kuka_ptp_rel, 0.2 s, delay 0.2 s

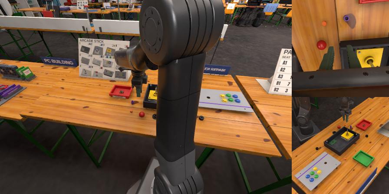R joints -54 22 89 0 69 -52, 369 310 120, 1 0 -100, 96 28 0, 27. Torso joints 380. Base. Camera -95 39 568, 67 33 -67, 45 -90 0

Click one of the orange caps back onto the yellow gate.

PTP_REL {A1 -2.47, A2 1.45, A3 2.54, A4 -0.01, A5 -3.99, A6 2.47}
